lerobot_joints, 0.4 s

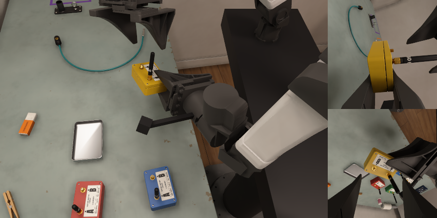R joints 21 26 68 77 65 -30, 401 -113 203, -1 45 -89, -80 54 28, 73. L joints 48 30 142 -74 73 -104, 383 -73 129, 42 -90 -14, -13 -21 97, 27. Camera 381 296 559, -2 -56 -83, -100 2 1
{"right_j1.pos": 21.0, "right_j2.pos": 25.8, "right_j3.pos": 67.6, "right_j4.pos": 76.8, "right_j5.pos": 64.9, "right_j6.pos": -29.7, "right_grip.pos": 97, "left_j1.pos": 48.1, "left_j2.pos": 30.2, "left_j3.pos": 142.1, "left_j4.pos": -74.0, "left_j5.pos": 73.2, "left_j6.pos": -104.2, "left_grip.pos": 37}

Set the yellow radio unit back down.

{"right_j1.pos": 18.3, "right_j2.pos": 18.8, "right_j3.pos": 80.4, "right_j4.pos": 72.7, "right_j5.pos": 56.5, "right_j6.pos": -77.1, "right_grip.pos": 96, "left_j1.pos": 48.1, "left_j2.pos": 30.2, "left_j3.pos": 142.1, "left_j4.pos": -74.0, "left_j5.pos": 73.2, "left_j6.pos": -104.2, "left_grip.pos": 23}
